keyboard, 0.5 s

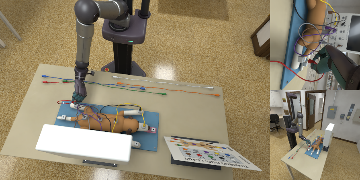R -313 970 388, -61 59 -53, 62 -7 -78, 2, tips 16 35 124, 16 59 125, 6 45 63, -10 43 56, -22 41 51. Base. Camera 1079, 5 90 44, 100 -5 0

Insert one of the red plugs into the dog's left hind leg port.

> d1 f14 w2 x2
